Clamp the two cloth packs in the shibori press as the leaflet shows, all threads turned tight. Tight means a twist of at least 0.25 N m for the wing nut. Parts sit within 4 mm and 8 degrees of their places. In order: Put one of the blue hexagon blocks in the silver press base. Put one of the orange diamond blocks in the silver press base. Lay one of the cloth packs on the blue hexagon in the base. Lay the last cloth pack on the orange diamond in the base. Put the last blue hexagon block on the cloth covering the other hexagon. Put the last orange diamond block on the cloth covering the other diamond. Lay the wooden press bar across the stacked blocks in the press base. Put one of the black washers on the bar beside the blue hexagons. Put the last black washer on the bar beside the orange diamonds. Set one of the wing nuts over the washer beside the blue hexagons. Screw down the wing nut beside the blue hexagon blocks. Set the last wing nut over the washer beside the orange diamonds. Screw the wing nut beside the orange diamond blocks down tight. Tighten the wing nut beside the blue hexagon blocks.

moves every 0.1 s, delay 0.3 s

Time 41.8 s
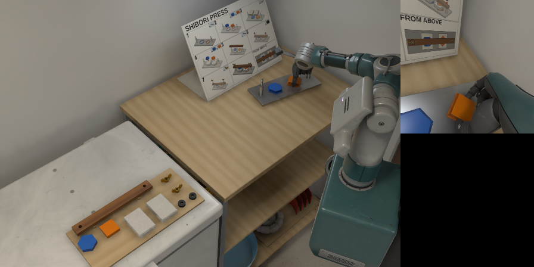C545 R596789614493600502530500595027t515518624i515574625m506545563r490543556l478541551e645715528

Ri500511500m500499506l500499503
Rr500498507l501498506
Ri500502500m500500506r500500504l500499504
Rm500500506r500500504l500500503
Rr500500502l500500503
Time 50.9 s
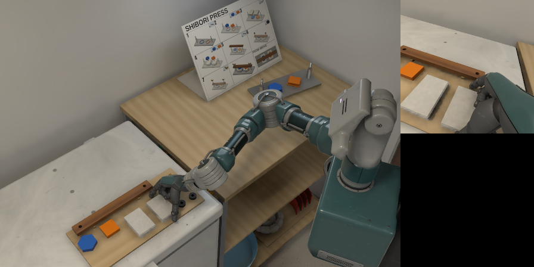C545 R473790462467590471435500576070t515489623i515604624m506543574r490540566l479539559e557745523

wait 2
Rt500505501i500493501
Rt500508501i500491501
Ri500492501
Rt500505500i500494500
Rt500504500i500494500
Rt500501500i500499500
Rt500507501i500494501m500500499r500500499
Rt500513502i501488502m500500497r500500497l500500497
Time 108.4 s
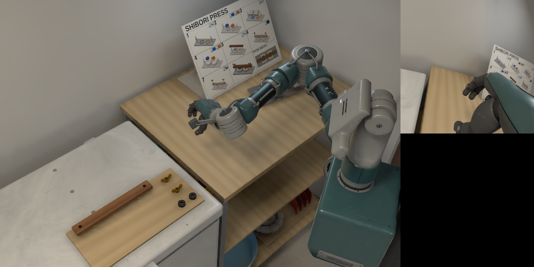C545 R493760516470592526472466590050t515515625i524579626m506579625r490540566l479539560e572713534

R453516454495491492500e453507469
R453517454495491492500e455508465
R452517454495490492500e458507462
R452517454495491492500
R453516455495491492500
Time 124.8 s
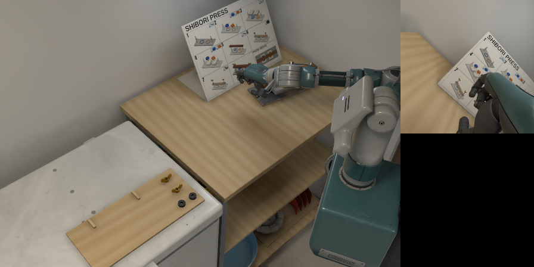C545 R537766568479591535428461558022t516521606i517572608m506544574r490540566l479539559e648723526

R464507441500488497500t500499500i500502501m500500501r500500501l500500501
R467509439498488495500
R472513438496488494500
R476515436494488492500
R479516436492489491500
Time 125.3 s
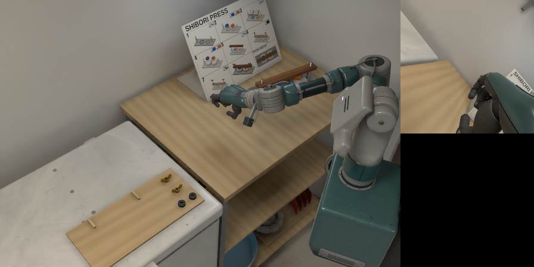C545 R517769539474591533417462540019t516523606i517570607m506544574r490540566l478539559e629719535

R479517436492489490500
R480518436492489490500
R480518436491488490500
R481517438491489490500
R481517440492489490500
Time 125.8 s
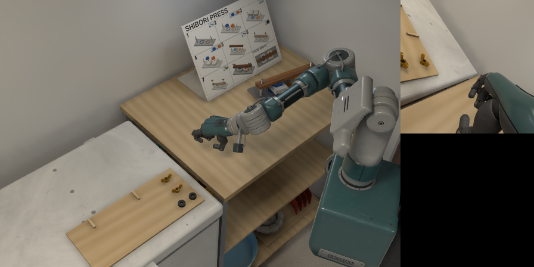C545 R505778506484597516405480526020t517523606i517571608m506544574r490540566l478539559e603718540

R484515447493491492500
R488511458494493494500
R493507474496496496500
R497502489
R500500497500499500500
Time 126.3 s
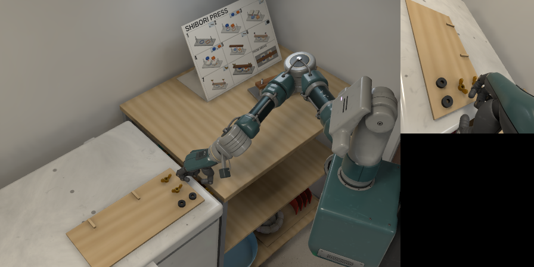C545 R497787477499600501401498510020t517523606i517571608m506544574r490540566l478539559e576721536

hold
hold
R500504499
R498511499
R498516499
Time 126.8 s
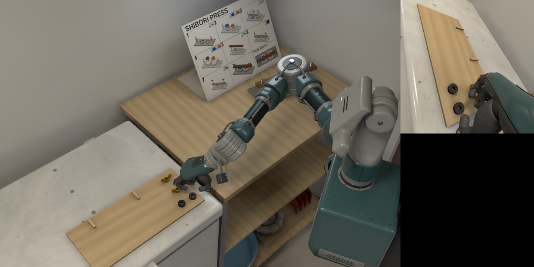C545 R496787474500600500400500508020t517523606i517571608m506544574r490540566l478539559e574721535

R499516499
R501513499
R501509499
R500506499
hold
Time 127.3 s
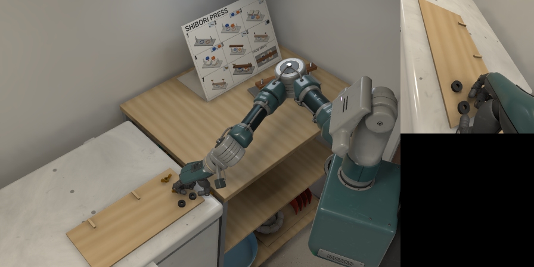C545 R495794474500600500400500508020t517523606i517571608m506544574r490540566l478539559e573725535

R501501498
Rt500500501
Ri499500501
Rt501504501i500496501
hold
R501501499t501505500i501495500
Ri501495500
Ri500495500
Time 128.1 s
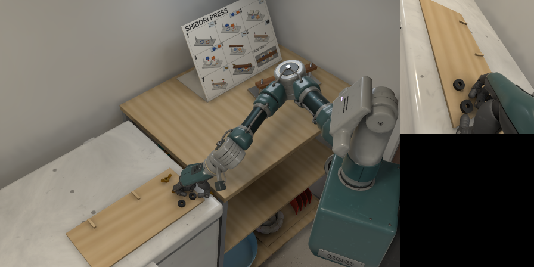C545 R495795474500600500400500508018t516524606i517569607m506544574r490540566l478539559e573726534

Ri500496500
Rt500498500i499500500
Rt500501499i500498499m500500499r500500499
Rt500503498i500496498m500500497r500500497l501500497
Rt501505498i501495498
Rt500503499i500497499m500500497r500500497
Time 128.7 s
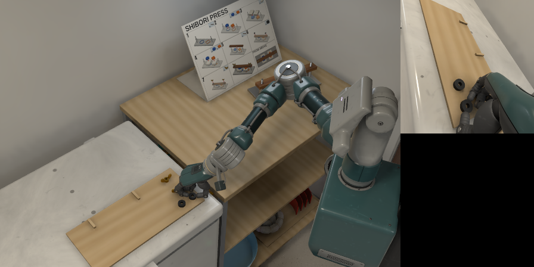C545 R495795474500600500400500508012t517527606i518564607m506544574r490540566l478539559e573726534

Rt500502500i500497500m500500497r500500497l500500498
Ri501496500m500500497l500500498
Rt500502499i501495499m500500497r500500497l500501498
Rt500503498i501494498m500500497r500500497l501501498
R500492499t500504498m500500497l501501498
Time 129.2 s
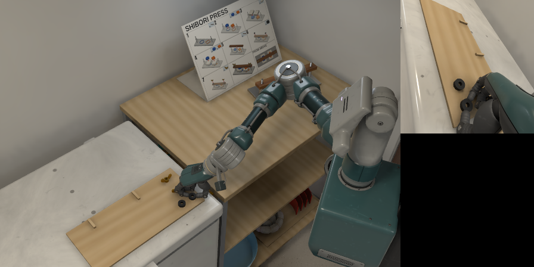C545 R495795474500600500400500508009t517529606i518563607m506544569r490540561l479540555e573726535

R501479499500502500500m500500497r500501498l500501498
R505467510502505503500t500503499m500500497r500501498l500501498e512482505
R512462527504509506500t500500499i501496498m500501498
R518464544506513510500t499500499i500497499m500501501r499502500l500500501
R521471554507515512500m500500502r499501501
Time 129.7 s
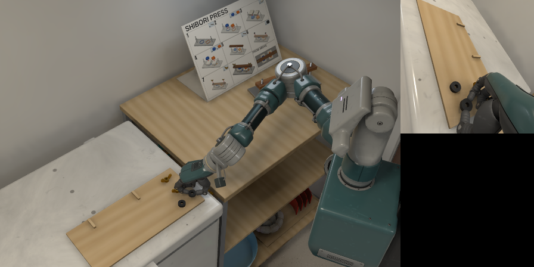C545 R496788476498600501401498511009t518530606i518563608m506544564r490541558l479541552e574722535

R522479559508516513500
R522483561508516514500t500502499i501496498e561500503
R523485561508516513500t500503499i501495498m500500499r500501499l500500499
R525487561507517512500m500501498
R527490561505517510500r500501498l500500498
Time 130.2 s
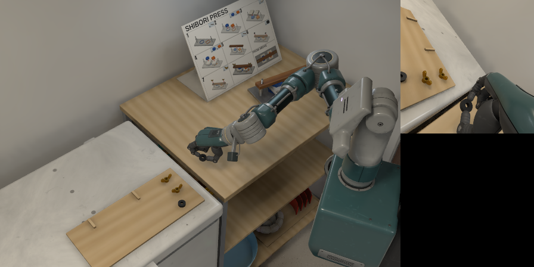C545 R505774504479597516410475535010t517529606i518563608m506544565r490542558l478541553e603720540

R528490561503517508500t500501499i501496498
R530491560501516506500t500500499i501497499m500500501r500500501l501500500
R532493559499516503500m500499502r500499502l501500502
R534494558496517501500t500501499
R535495557493517499500t500502499i500496498l500500501e529500486
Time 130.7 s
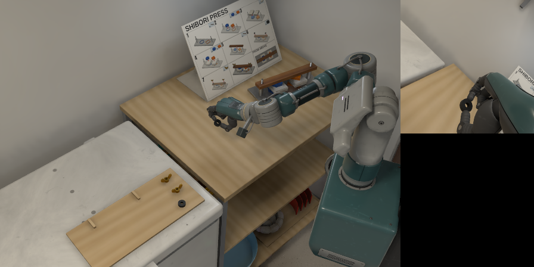C545 R519768537471591530429458557010t517529606i518563608m506545564r490543556l478541551e629719535

R537496557491517497500t500503499i500495498m500500499r500501499l500500499e524502487
R539498556488517495500r500501498e518502490
R541500555486517493500t500504498i501494497m500501498e511501494
R541501555486516493500l500501499
R540502554486516493500r500500499
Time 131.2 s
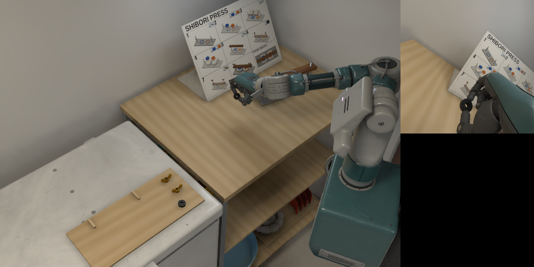C545 R538767567483595525449470580009t517529606i518563608m506544564r490543557l478541552e643719529

R539504551487516493500m500500499
R531508540489514495500
R520513526493511497500
R510511512497507498500
R504505503t500503498
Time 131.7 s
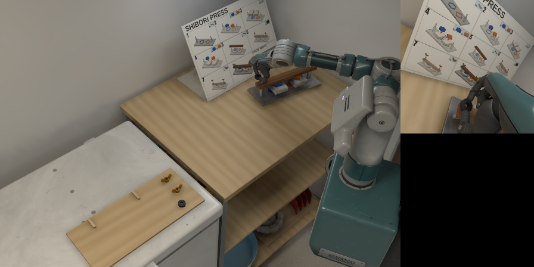C545 R559769594498600503472497596010t517530606i518563607m506545563r490543556l478542551e642719529

Rt500501499i501496498
Rt500500499i501497499m500500502r500500501l501499501
Rm500499503r500499502l501499502
R500501498m500499503
R499504496i500497499r500499502
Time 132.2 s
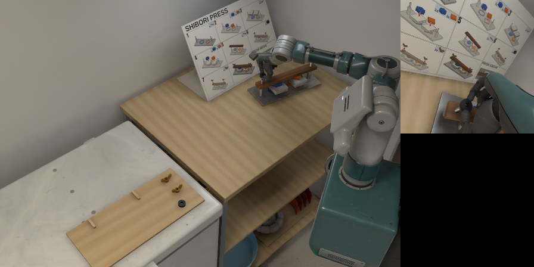C545 R561772597500600500478500597010t517529606i518563607m506545563r490543556l478542551e640719530

R499504495
hold
hold
hold
hold
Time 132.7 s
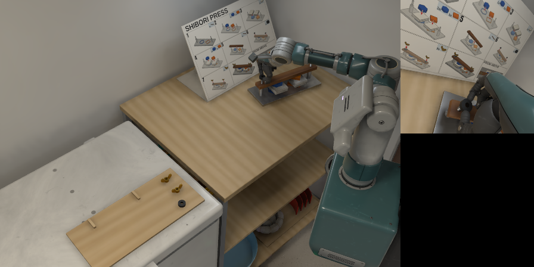C545 R561774596500600500478500597010t517529606i518563608m506544566r490541559l478541553e640719530

R501499499
hold
R501499499
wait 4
R501500499
R501501499
hold
R501501499
hold
R501501499
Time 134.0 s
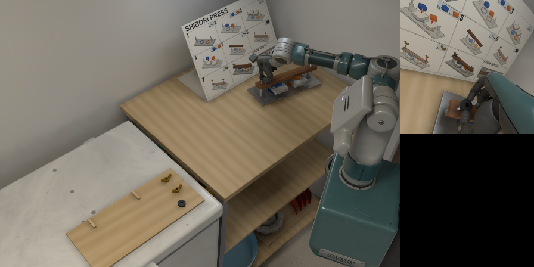C545 R561774596500600500478500597010t517529606i518563608m506544566r490541559l478541553e641719530

hold
R500501498
R500501498
R500502498
R500502498
